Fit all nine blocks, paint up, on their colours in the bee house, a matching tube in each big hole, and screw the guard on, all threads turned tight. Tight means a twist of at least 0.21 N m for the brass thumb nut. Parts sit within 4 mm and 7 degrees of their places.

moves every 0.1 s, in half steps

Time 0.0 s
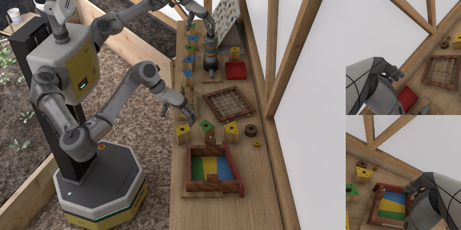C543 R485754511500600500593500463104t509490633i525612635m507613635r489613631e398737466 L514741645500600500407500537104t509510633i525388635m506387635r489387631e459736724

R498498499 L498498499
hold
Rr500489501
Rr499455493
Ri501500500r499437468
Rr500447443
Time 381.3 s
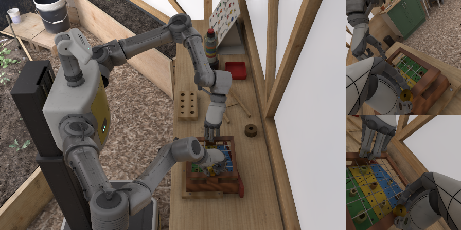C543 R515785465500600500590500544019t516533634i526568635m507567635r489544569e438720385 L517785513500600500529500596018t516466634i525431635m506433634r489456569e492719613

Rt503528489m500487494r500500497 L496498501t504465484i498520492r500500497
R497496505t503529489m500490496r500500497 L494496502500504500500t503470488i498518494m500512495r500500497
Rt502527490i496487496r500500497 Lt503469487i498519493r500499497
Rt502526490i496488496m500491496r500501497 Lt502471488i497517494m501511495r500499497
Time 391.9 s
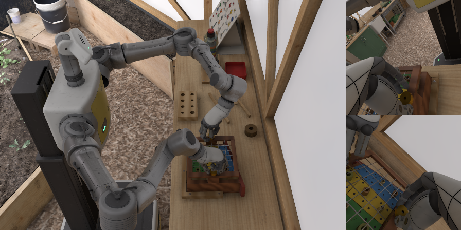C543 R515785467501600500599499517017t516534634i526566636m507569636r489544563e442723387 L517784513499600500579500562031t515473634i526426636m506426635r489457571e496726600

R498498499500504500500t501517495i498490497m500489496
R498498499500514500500t501516495i498491497r500501498e513498509
R498498501501526502500t501516495
R499498502500534500500t501516495r500501499
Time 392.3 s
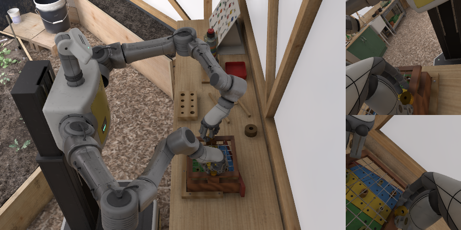C543 R515785467500600500600500508018t516534634i526565635m508570636r489546561e444722388 L517784513499600500579500562031t515473634i526426636m506426635r489457571e496726600

R499498502498532501500t501517495r500501499
R496498501498522501500t501518494
Rt501518494i498493498m498487495
Rt501518494
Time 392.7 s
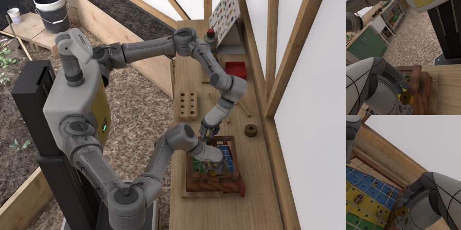C543 R515785467500600500600500492018t516533634i526564635m508570636r489547560e448723390 L517784513499600500579500562031t515473634i526426636m506426635r489457571e496726600

Rt501519494
Rt501519494
Rt501519494i499494498
Rt501518494
Rt501516495i499495498m500488495 Lt500501500i500499500m501498500
Rt500507498i499498499m500494498 Lt499503500i500497500m501496500
Rt500499500i499500500m499500500
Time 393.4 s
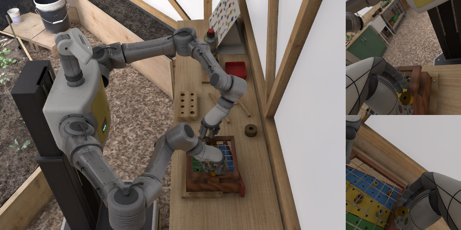C543 R515785467500600500600500492019t516533634i526565635m507571636r489547560e448723390 L517784513499600500579500562035t514475634i526424636m507424635r489457571e496726600

Ri500501500m499500500 Lm500498500
Rm500501500
Rt500499500i500501500
Rt500498500i499501500m500501500
Rt499494500i499506500m500505499r500499502
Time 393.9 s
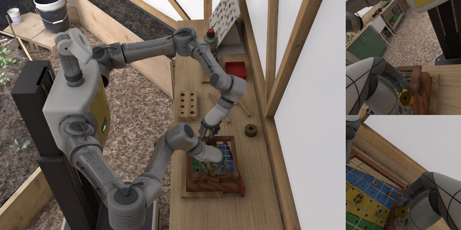C543 R515785467500600500600500492024t515530634i526568636m507573636r489546560e448723390 L517784513499600500579500562037t514476634i526423636m507423635r489457571e496726600

Rt499492500i500512499m500508499r500498505
Rt499494500i499513499m500505499r500498508
Ri500506500m500501500r500498507
Rr500499506
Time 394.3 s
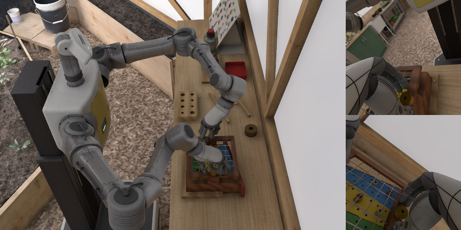C543 R515785467500600500600500492039t514524634i525580635m507579635r489544568e448723390 L517784513499600500579500562037t514476634i526423636m507423635r489457571e496726600

Ri500498500
Ri500498500m500499500r500500502
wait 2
R499496502 L497496503
L496484501
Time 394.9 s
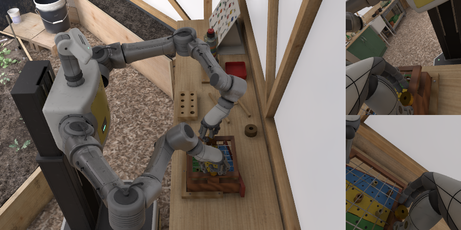C543 R515785467500600500600500492038t514523634i526577635m507578635r489543571e448723390 L517784513499600500579500562037t514476634i526423636m507423635r489457571e496726600

L498466501499498498500
R498484501 L497466490499490498500
R499464496500498500500 L496480478500480500500
R503452482500494500500 L497492461500464500500
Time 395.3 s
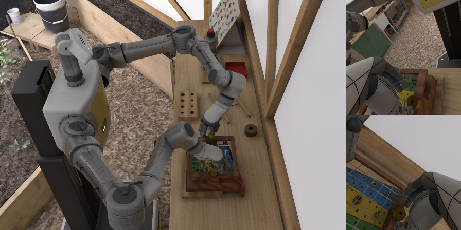C543 R515781466500600500600500492038t514523634i526577635m507578635r489543571e447721390 L517779510500600500574500567037t514476634i526423636m507423635r489457571e495723600

R508450462500488500500 L497496445500448500500e497476490
R513444438500482500500 L495496431500436500500
R518434418500476500500 L492494421499430498500
R523424406500472500500e425456478 L493494417498426499500
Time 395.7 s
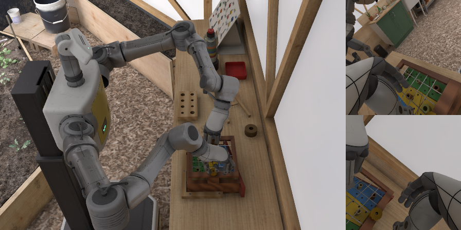C543 R519770454499600500600501504038t514523634i526577635m507578635r489543571e435715385 L517779496500600502540499592037t514476634i526423636m507423635r489457571e495715597

R524422402500470500500 L495496416498422499500
R524426410499472498500 L495496418497424497500e472398425
R521436419499476498500 L493496419497426497500e454380397
R515448435499480498500 L493496425497432497500
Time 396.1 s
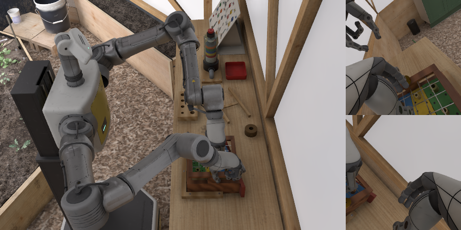C543 R524756435500600500597500524038t514523634i526577635m507578635r489543571e423708382 L516778479499600501486499599037t514476634i526423636m507423635r489457571e489695582

R510462454500486500500 L491496434498440499500
R505476476498492501500 L494494450498452499500
L498496465498466499500
R499498504 L501498483497480497500e491498469
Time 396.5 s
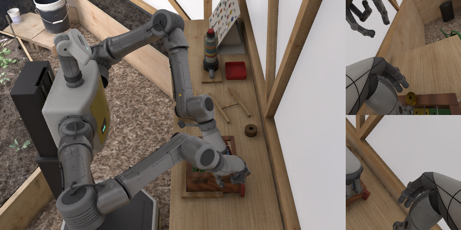C543 R525750428500600500595500531038t514523634i526577635m507578635r489543571e422707382 L515778467499600501453499588037t514476634i526423636m507423635r489457571e479683563

L500498494e498502484
L496498499499498498500e500504494
hold
L497498503
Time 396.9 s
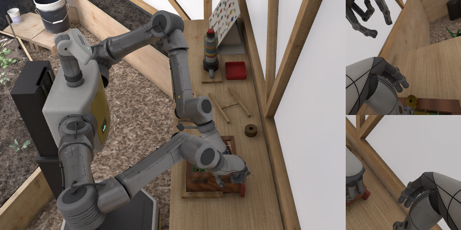C543 R525751428500600500595500531038t514523634i526577635m507578635r489543571e422707382 L515778466500600500450500586037t514476634i526423636m507423635r489457571e479683562

hold
hold
hold
L497500505
hold
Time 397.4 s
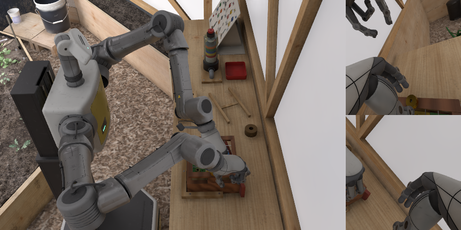C543 R526751428500600500595500531038t514523634i526577635m507578635r489543571e422707382 L516778466500600500450500586037t514476634i526423636m507423635r489457571e479683562

hold
L497500503i500501500
L498514501t500498500i500502500m500501500
L500528500t500493499i499504499m500503499r500500499
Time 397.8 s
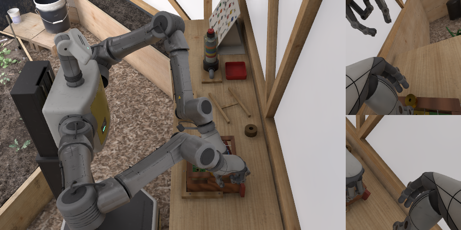C543 R525751428500600499595500531038t514523634i526577635m507578635r489543571e422707382 L516779466500600500450500586036t514476634i526424636m507423635r489457571e479684562

L501534502t500499500i500501500m500501500r500499500
L499528502m500501500
L497516503r500500501
hold
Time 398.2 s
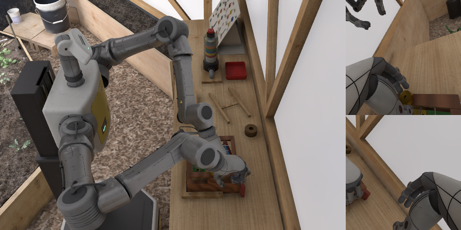C543 R526751428500600499595500531038t514523634i526577635m507578635r489543571e422707382 L516785466500600500450500586033t515474634i526425636m507424635r489456572e483689563

hold
hold
L499498502500502500500t500499500i500503500m500501500
L499498504500504500500t501496500i500506499m500505500
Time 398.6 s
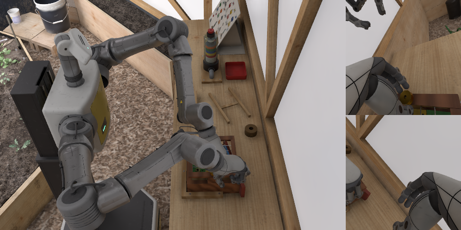C543 R526751428500600499595500531038t514523634i526577635m507578635r489543571e422707382 L516785466500600500450500587032t515474634i526426636m507425635r489457572e483689563

L497498505500504500500t501492501i500506500m500508501
L497498503500504500500t501491500i500505500m500504500
L497498503500506500500t500499500i500504500m500505500
L497500503500508500500t500494498i499503499m500504498r500500499
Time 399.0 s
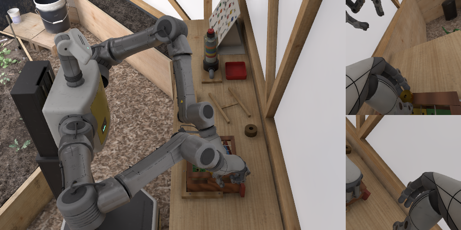C543 R525751428500600499595500531038t514523634i526577635m507578635r489543571e422707382 L516785466500600500454500589022t515470635i526431636m507431636r489457572e482688562

L499500502500520500500t502480494i498509497m499510496r500500497
L501500502500534500500t503468488i497514495m499514494e505512496
L498498501500540500500t504465486i498516494m499515493r500500497
L497498503500528500500t504466485r500500497
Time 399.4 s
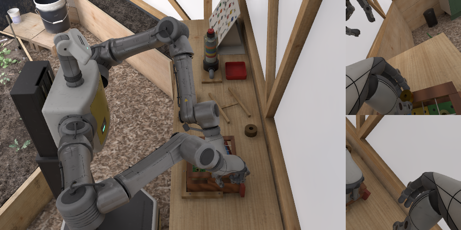C543 R525751428500600499595500531038t514523634i526577635m507578635r489543571e422707382 L516785466500600501475499597017t516467634i526432635m506435634r489456568e484691563

Lt503467486i498517494m500513494r500500497
Lt502472490i497516495m500511496r500500497
Lt502474490r500499497
L494498500500506500500t502475491i498515495m499509496r500499497
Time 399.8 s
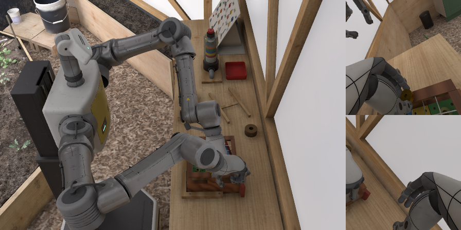C543 R525751428500600500595500531038t514523634i526577635m507578635r489543571e422707382 L516785466500600501477499597017t516467634i525432635m507435635r489456564e485693565

L496498499500530500500t501478492i499512496m499508496r500499497e542588538
L496498501500554500500t501482494i499510497m500506498r500499497
L499498504499544502500t500483495m500504499
L497498503499520502500t500483495i498512497r500499499
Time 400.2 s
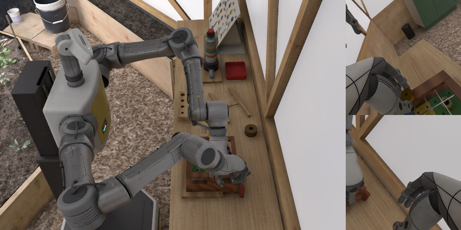C543 R526751428500600499595501531038t514523634i526577635m507578635r489543571e422707382 L517785466500600500502500600017t516466634i526430636m506436635r489455561e493710572

Lt500483495i498514496m500504498r500499499
Lt500482494
L495498504500504500500t500483494
L494498502500524500500t500483495
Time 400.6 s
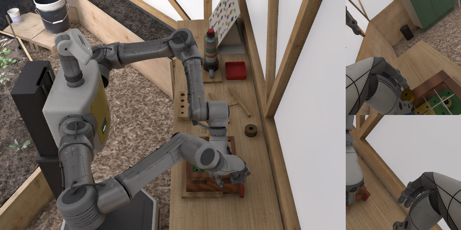C543 R526751428500600500595500531038t514523634i526577635m507578635r489543571e422707382 L516785466500600500506500600017t516466634i525430636m506436635r489454560e493711572

L492498500500546500500t500483494
L490498501500538500500t500481494i499515495
L490498503500518500500t500481494
Lt499481494i498516495m500501500
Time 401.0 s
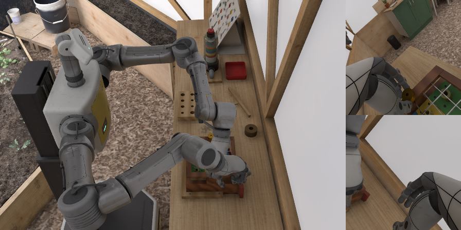C543 R526751428500600500595501531038t514523634i526577635m507578635r489543571e422707382 L516785466500600500527500596016t516466634i526429636m506438633r489454560e495720571

L491498505t499481494
Lt499481494
Lt499482494
Lt499482494i499515495
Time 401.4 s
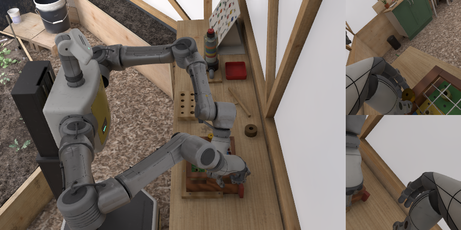C543 R526751428500600500595500531038t514523634i526577635m507578635r489543571e422707382 L516785466500600500527500596016t516466634i525429636m506438634r489454560e495720571

Lt498483494
Lt498483495i499516495m501500500
Lt498483494
Lt498482494
L490498503t498488497i499511497
R497496503 L487496504500498500500t500497499i500502499
L484496502500496500500t500501500i500499500
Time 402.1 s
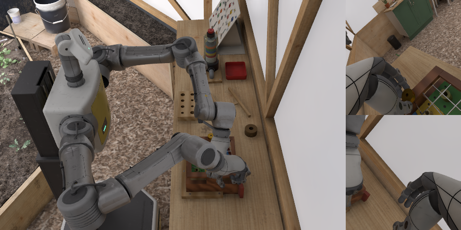C543 R526751428500600500595500531038t514523634i526577635m507578635r489543571e422707382 L516785466500600500526500597018t516467634i526429636m507437634r489454560e494720571

L484496502501492502500m500499500
L487496504502480501500i500499500e496476499
L488496503502454499500t500499500i500499500m500498500e487434498
L490496503500436500500t500502500i500496500m500496500e473400487
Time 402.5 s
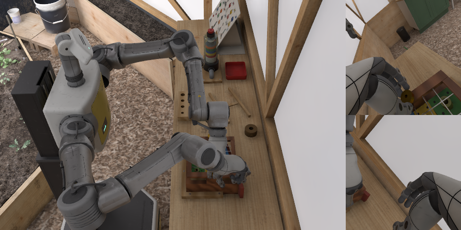C543 R526751428500600499595500531038t514523634i526577635m507578635r489543571e422707382 L515785466500600501503499600023t515470634i526427636m507434635r489454560e493712572

L490498501498436501500t499504500m500491500r500502504e457384465
L494498502498444499500t499504500i500499500m500490500r500503507e442384442
L499498502499454498500r500503507e449416444
L499498504500472500500t500500499m500498501r500501506
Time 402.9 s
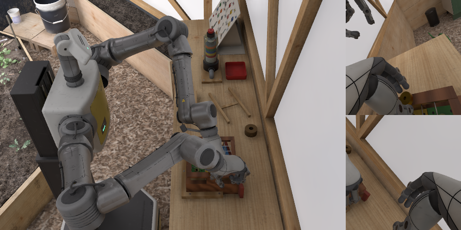C543 R525751428500600500595500531038t514523634i526577635m507578635r489543571e422707382 L514784465500600501467499594033t515474634i526426636m507424635r489457567e483690563

L497500505t500499500m500501501r500500504
Lm500502500r500499503
hold
Lt500498500i500504500m500503500r500500501
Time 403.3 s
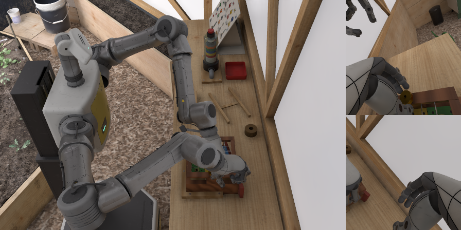C543 R526751428500600499595500531038t514523634i526577635m507578635r489543571e422707382 L515785466500600500465499594031t515473634i526426636m507426635r489456571e482688562

L497498503t501495500i500507500m500506500
L497500505500502500500m500509500
Lt500500499i500507500m500505500
L497500503498502499500t500498499i500503499m500501499
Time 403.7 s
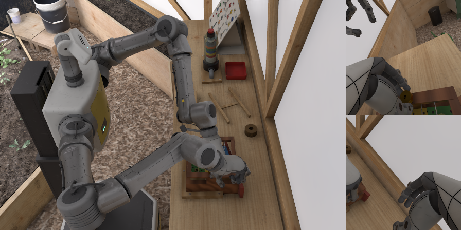C543 R526751428500600499595500531038t514523634i526577635m507578635r489543571e422707382 L515785466500600500466500594022t515471634i526432636m507432636r489457571e482689562

Lt502482495i498510496m500507496r500500498
L497500505500502500500t504467489i497515494m499514494r500500497
L497498503500504500500t504466487i497517494m499515494r500500497
L497498503500510500500t503473490i498515495m500512495r500500497
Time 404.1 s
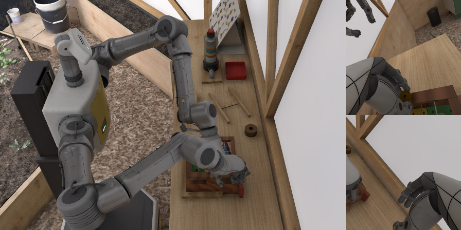C543 R525751428500600499595500531038t514523634i526577635m507578635r489543571e422707382 L514785466500600500468500595018t516468634i526433635m506433635r489457568e482689562

L497500503500522500500t503471489i498516494m500513494r500500497
L497500503500536500500t503471489i497516494r500500497
L495498504500542500500t503470488i497517494m499513494r500499497
L495498504500540500500t503467486i496519493m499514494r500499497
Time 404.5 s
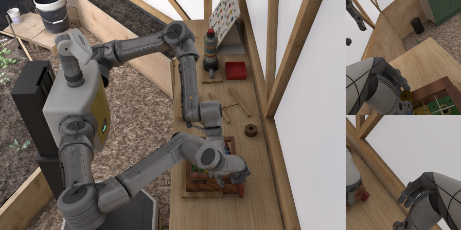C543 R526751428500600499595500531038t514523634i526577635m507578635r489543571e422707382 L515785466500600500492500600017t516466633i526432636m506434634r489456564e489700569

L493498504500526500500t504465484i497522491m500514493r500499497
Lt503466485r500499497
Lt503467486
Lt503469486i494520492r500499499
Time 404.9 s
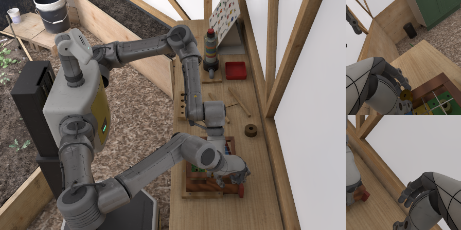C543 R526751428500600500595500531038t514523634i526577635m507578635r489543571e422707382 L515785466500600500499500600016t516465633i529433635m506434634r489455561e492707572

L494498500500512500500t502470488i494519493m500514494r500498499
L494498500502548499500t502471488m500513494e524612497
L497498503500574500500t502470488i496519493
L497498505499556502500t502471488i496518493
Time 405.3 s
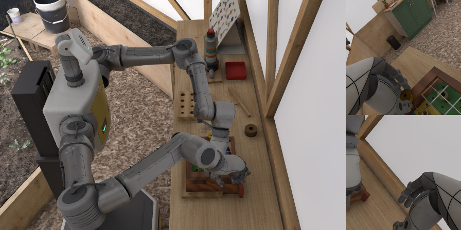C543 R526751428500600499595501531038t514523634i526577635m507578635r489543571e422707382 L515785466500600500532501595016t516466633i527432636m506434634r489453560e495722571

L492498502500524500500t502473489m500512494
Lt502473490m500511495
L493498504t502473489m501511495
Lt501480493i498514495m501508496
